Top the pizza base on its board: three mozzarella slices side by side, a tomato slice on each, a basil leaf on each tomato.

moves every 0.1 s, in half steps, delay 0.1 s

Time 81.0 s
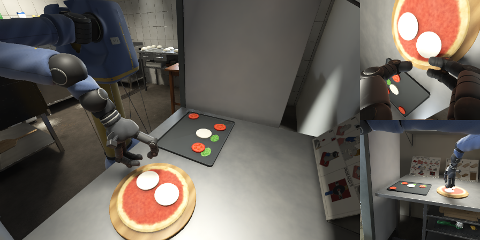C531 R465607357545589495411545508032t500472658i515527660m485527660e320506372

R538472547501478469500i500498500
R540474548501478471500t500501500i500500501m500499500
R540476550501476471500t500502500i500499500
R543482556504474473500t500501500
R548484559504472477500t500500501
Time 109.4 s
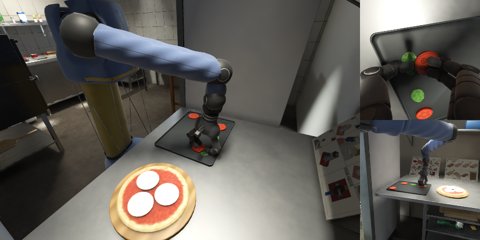C531 R521628393487598512427482567027t500475657i515524660m485525660e428507385

Rt500499503
Rt500498503m500499501
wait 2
R497506505500500500500t500497503
R497506505498500498500
R496506503495500497500
R496504503t500497503
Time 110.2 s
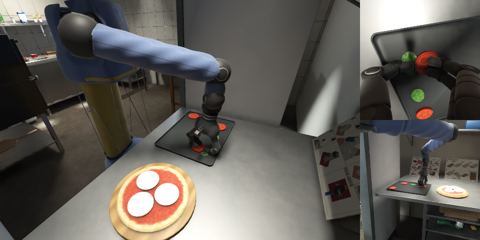C531 R521628393489599510427485567027t500475658i515524660m485525660e427507384

hold
hold
Ri500501501
R496508503497500496500t500496502
R496508503493500493500t500494502i500503501m500502500
R494506503495500495500
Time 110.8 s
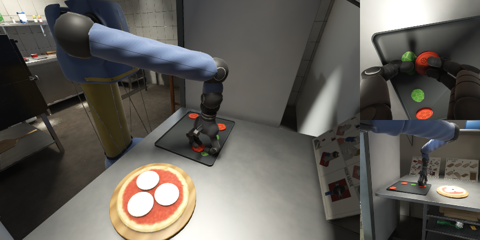C531 R521628393491599508427488567027t500474659i515524660m485524660e426507383

R495506505497500496500t500493502i500506502m500505501
Rt500494501i500507502
R495506507t500493501i500509502m500507502
R493506507t500493501i500509502m500508502
R493506507498500498500t500493501i500510503m500509502
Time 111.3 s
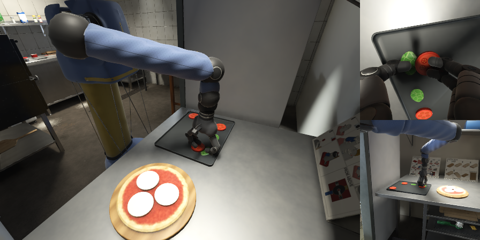C531 R520628394494600506426491567036t500468659i515527659m485527659e423507382

R493506505t500494501i500510503m500510502
R493506505t500493501i500511503m500511503
R493506507i500511503m500510503
R493506507
hold
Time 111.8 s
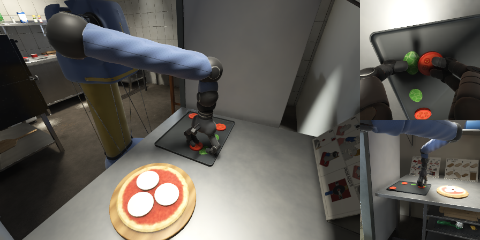C531 R520628395494600506426492567051t500462659i515535660m485535660e422507381

Rt500499500
Rm500504502
R494508503498500498500t500500501i500505502
Rt500501501i500504503m500503503
Ri500503503m500502503
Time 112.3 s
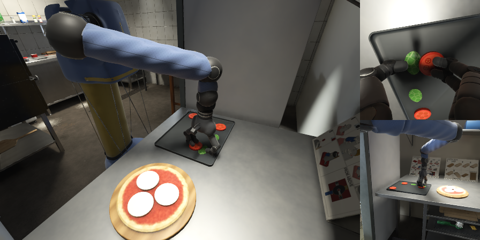C531 R519628395494600505426492567052t500462659i515536660m485536660e422507381

R498496502500500500500t500501500i500502503
R496494503t500501500m500502502
R495494505498498498500t500504500i500496501m500496501
R495492507498492500500t500512500i500487499m500487499
R495490509500484502500t500504499i500496499m500496499e522458511
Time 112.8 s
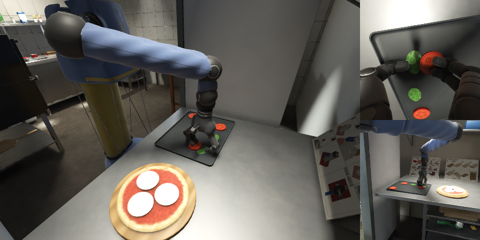C531 R519627395494600505425492566047t500465659i515535662m485535662e421506381

R498490511502480502500t500499499i500500498e524456512
R497490509503480504500t500504500i500495499m500495499e520482509
R493496509501480504500t500507498i500493498m500493498e518500509
R495496509501478504500t500513495i500488496m500488496e522498513
R498494511503478504500t500502500i500497500m500497500
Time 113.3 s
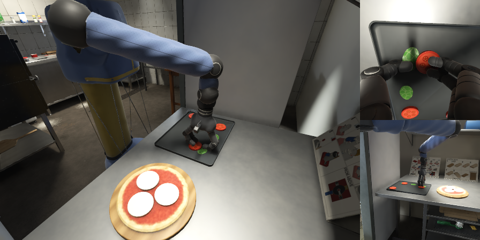C531 R518626397491599505416489553031t500473659i515527660m485527660e425499383

R498496511503482504500t500501499i500497499m500497499
R497500507500488502500t500496503i500502502m500502502
R499502504t500501500i500497500m500498500
Rt500498501i500501501m500502501
Rt500499501i500501501
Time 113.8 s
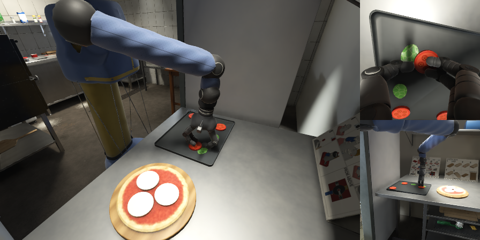C531 R518627398488599505410487541022t500476658i515522659m485522659e428498384

hold
hold
R498498502500502500500
R498504498500506500500
R495508497500510500500
R496508499500508500500
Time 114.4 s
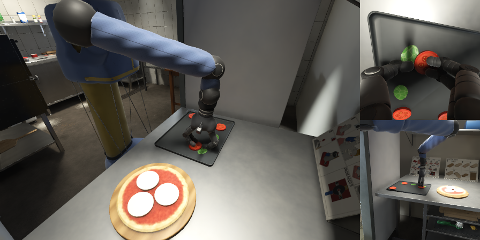C531 R517628398488599506411486543026t500475659i515523660m485524660e428499384

R496506503
R496508503
R496510503i500501501m500500501
hold
R496510503
Ri500502502m500500502
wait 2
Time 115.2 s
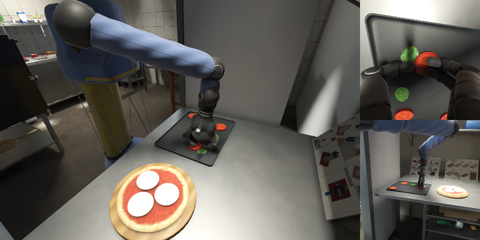C531 R517628397488599506412486546025t500475658i515523659m485524659e427500384

R496512503502500502500t500499502
R496510503503500506500
R496510503503500508500m500500502
R494512503
Rt500496502i500503501m500502501
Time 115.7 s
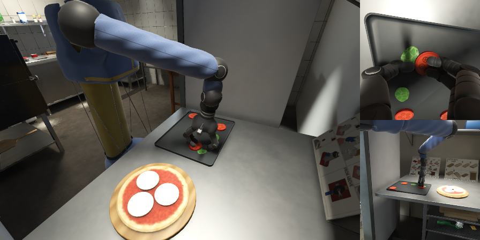C531 R518628397485598508413483545025t500476658i515524660m485524660e430500386

R490512504500502498500t500495502
R489512506t500493503i500506502m500504501
R489510506498500498500t500492503i500506502
R491512506t500491503i500509502m500507502
R491512506t500491503m500507502
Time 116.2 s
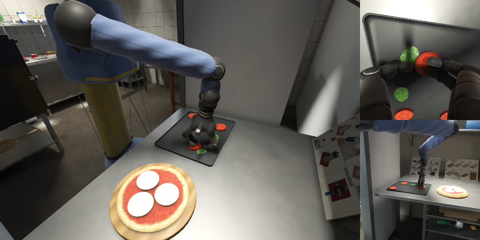C531 R517628398487599507412485546029t500473657i515525659m485525660e428500384

R491512506500500500500t500489503i500510502m500510502
R491512506498500498500t500489504i500509502
R489512506t500487504i500510502m500511502
Rm500510502
R492512503500500500500t500489504i500508502m500509502
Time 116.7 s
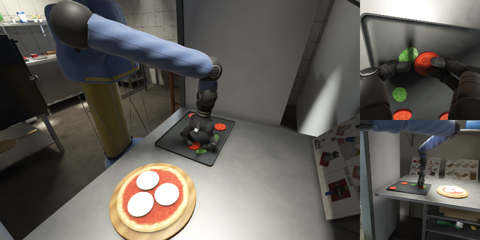C531 R516628398488599506412487546042t500468657i515533659m485532659e426500383

Rt500489504
Rt500489505i500505503m500506503
hold
Ri500504503m500504503
Rt500490505m500503502
Ri500503503m500502502
R501492504500500500500t500503503i500497501m500496501
R502480510t500505501i500495500m500495500e505488503
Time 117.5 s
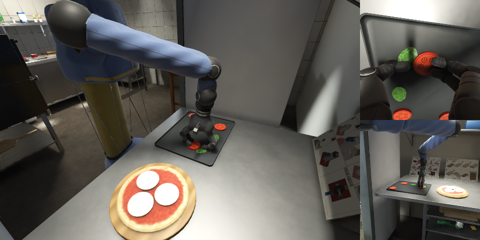C531 R516628399489599506412488546046t500466658i515534660m485535660e425500383

R510466525498500498500t500504499i500496499e511462508
R525446545495500493500t500505498i500496499m500496499e514456510
R538440563492500487500t500500499i500499499m500499499e509468507
R546452572491502483500t500504499i500496499m500496499e516482510
R549468577489502482500t500502500i500497500m500497500
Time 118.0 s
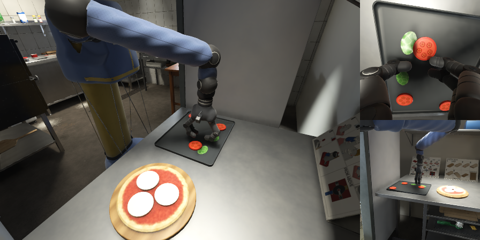C531 R520620405493600504412492547037t500470658i515530660m485530660e426492384

R553480579489502482500t500503499i500497499m500497499
R555488580489502480500t500509496i500492497m500492497
R553498581489500480500t500501500i500499500m500499500e533524517
R549512579491500479500t500505499i500495499m500495499e538532520
R546528574491502481500t500496503i500503502m500503502e543528526
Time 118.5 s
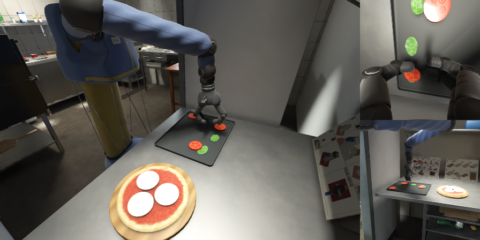C531 R536614427512599492413515548023t500477656i515523658m485523658e434492389

R536540557494502487500
R522542535497500492500
R508532513
R501514506
hold
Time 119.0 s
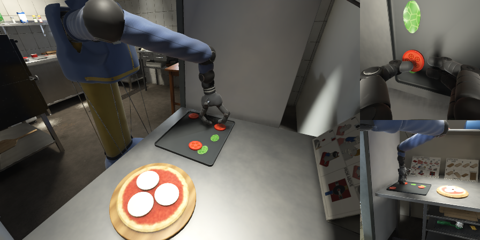C531 R544624439522597487416525547030t500473659i515525660m485526660e443498394

hold
R498496502
R500498502
R504502499
R506504501
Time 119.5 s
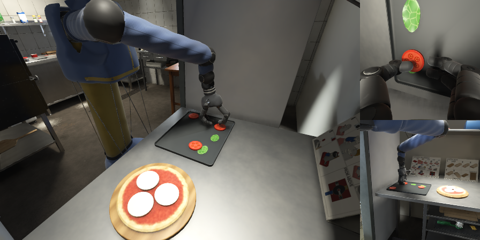C531 R545624440522597488416525547030t500473659i515526660m485526660e443499394

R504506501500502498500
R502506502
R498506502
R498506502
R498508502
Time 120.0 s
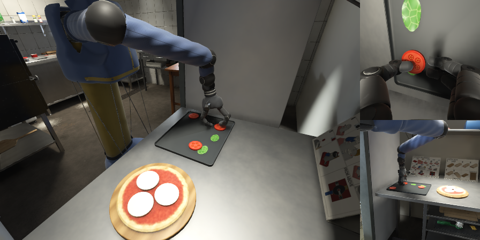C531 R546627439523597487416526548030t500473659i515526660m485526660e443500395

R498508502
R498496502
hold
hold
hold
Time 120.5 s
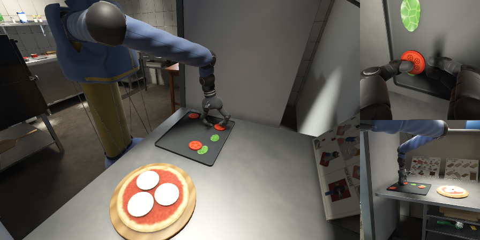C531 R546627439523597488416526548030t500473659i515525660m485525660e443501395

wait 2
R506496499498498500500
R512496496
R511496494
R511496494
R517496491
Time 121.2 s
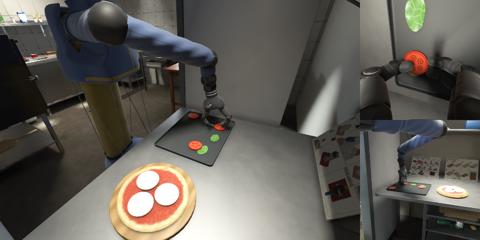C531 R547627439522597487416526547030t500473659i515526660m485526660e444501395

R523496490
R519496493
R512496496
R504496499
R500496500
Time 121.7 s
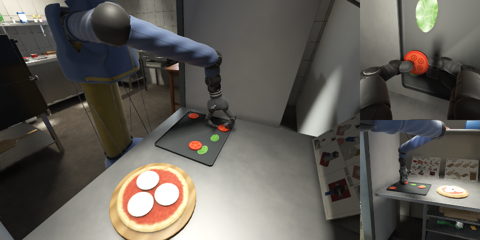C531 R552627436522597487416526547030t500473659i515526660m485526660e446501397

hold
hold
R506496499
R512496496
R510496496
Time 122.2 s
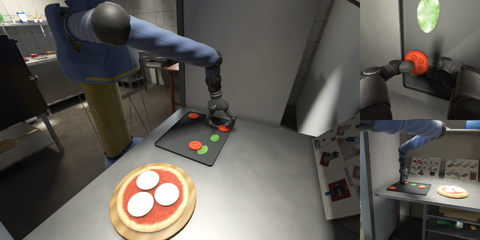C531 R553627435523597487416526547030t500473659i515526660m485526660e446501397

R506494497
R504490499m500499500
R502488502i500499500
R502484502497500496500
R502482500495500493500
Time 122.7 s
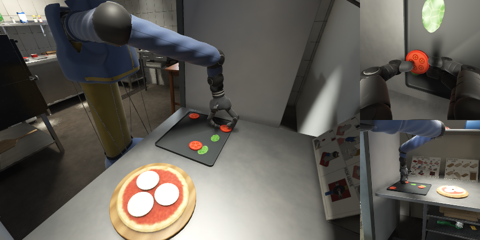C531 R555626434523597487416526547031t500473659i515526660m485526660e447501398

R500478500492500487500
R498478502489500482500i500498500
R500476502488500478500m500499500e477494483
R502476500486500476500
R504476499484500474500
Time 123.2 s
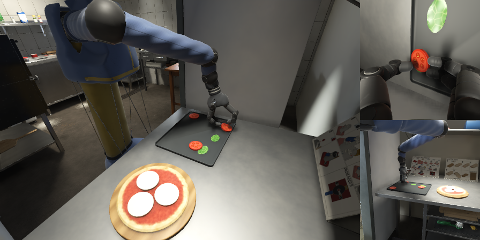C531 R556621434533592481419538545030t500473659i515526660m485526660e443498394

R504478501483500472500
R504478501483498470500
R502482502483498468500
R500486502482500466500e481518485
R500488502480500467500e486518490
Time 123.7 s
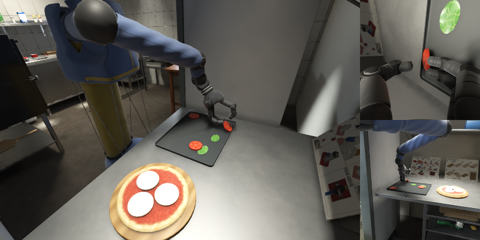C531 R558615433555577469432563537029t500473659i515525660m485525660e437499390

R500490502480500467500i500501500m500501500e487520492
R496494503480500467500e491512497
R494494503483498468500
R496494503483498470500
R497496505483500472500e551456538
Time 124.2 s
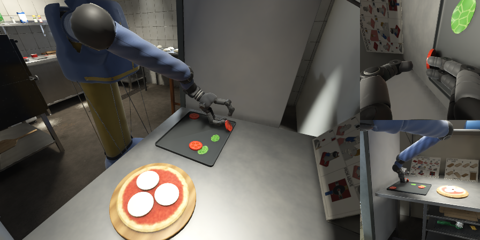C531 R558612433576549457457587524030t500473659i515525660m485525660e436501389

R497496505486500474500e571450553
R498498500489500483500
R500498498494500491500
R502502500500500500500
R504506501503500506500t500501500
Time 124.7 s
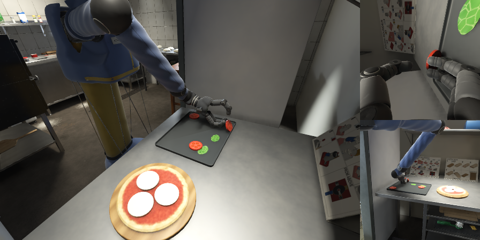C531 R558611432583530453473595515030t500473659i515525660m485526660e448492399

R506512497508500515500i500499501m500499501
R510514498511498520500t500503500i500498501m500497501
R507514495514498524500t500502499i500499500m500499500
R510514496515500528500t500503500i500496500m500497500
R506516497517500530500t500500499i500499499m500499499
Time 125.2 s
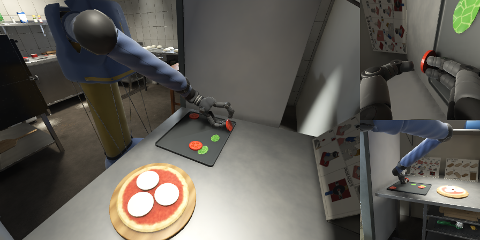C531 R560616432578545456461589522026t500475659i515524661m485524660e435507389

R504516499517500528500t500501499i500498499m500498499
R500512500514500526500t500504500i500495500m500495500
R496512503514500524500
R496506503508502515500i500495500m500496500
Rt500503500m500496500
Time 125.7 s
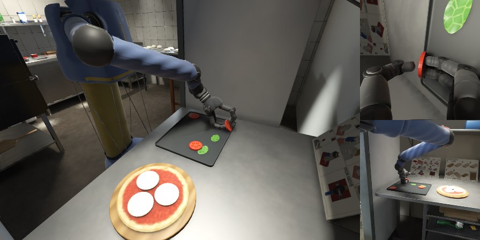C531 R561621431565566464442575532019t500478658i515520660m485520660e432514388

R500496502500500502500t500503500i500498500
Rt500500499i500499500m500499500
Rt500500499i500498499m500499499
Rt500504500i500495500m500495500
Rt500504501
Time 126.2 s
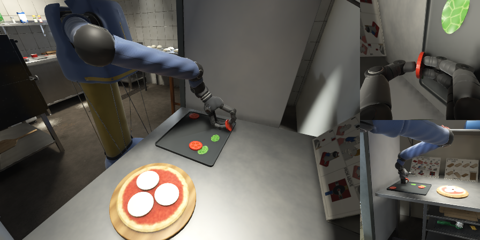C531 R560621431562571465438571534012t500481658i515516660m485516660e433514388

Rt500504501i500496501
Rt500504500i500495500m500495500
Rt500504500i500494500m500494500
Rt500499500i500493499m500494499
Ri500498498m500493498
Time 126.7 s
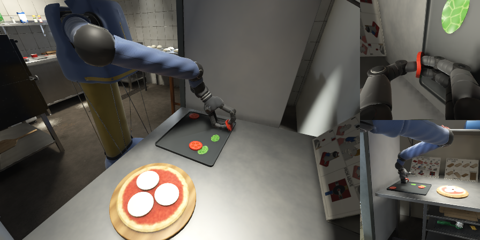C531 R560621431562571465438571534004t500485659i515512662m485512662e433514388

Rt500503498i500497497m500497497
Rt500505498
Rm500498498
hold
hold
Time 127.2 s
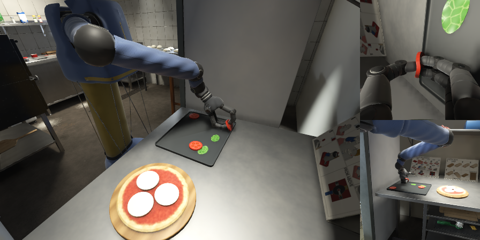C531 R560622431562571465438571534004t500484659i515511661m485511661e433514388

R492482501i500496498
R484466499
R469448481505508495500
R454440463512514488500
R450448451520518485500e412488455
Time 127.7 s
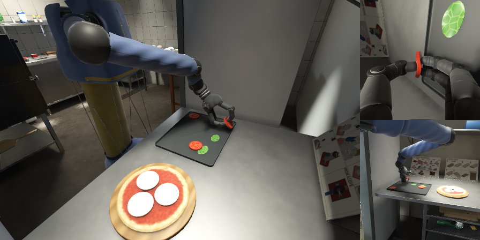C531 R557616429562570465440571537003t500485659i515510661m485511661e429512385

R454462451521522482500e416496459
R460472454523524482500e420506466
R465478457523522482500e420508468
R467478457523522482500
R465482457523520482500
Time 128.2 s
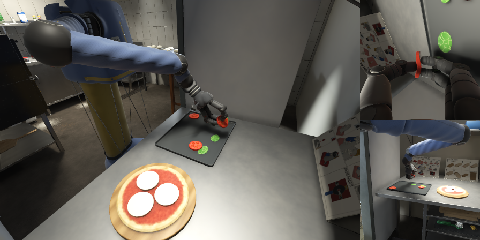C531 R546606416566567466461569561003t500485659i515510661m485511661e407511375

R465484457523520482500
R465486457523522482500
R467486459525522482500
R469490460525520482500
R469490460526520484500e433502488
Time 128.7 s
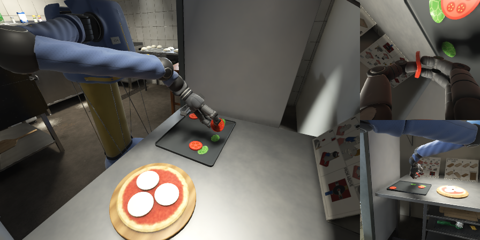C531 R537602404570564468486556581003t500485659i515510661m485511661e387513370

R467490461526520484500
R470490462526518484500
R467494461528518485500
R469492460528520485500
R470492462528520485500
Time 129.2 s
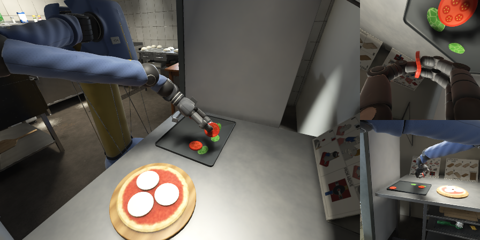C531 R529601392573562470509534594003t500485659i515510661m485511661e370514367

R472494464528518487500
R472494462528518487500
R472496462528520487500
R470498462529520489500
R472494462529520489500
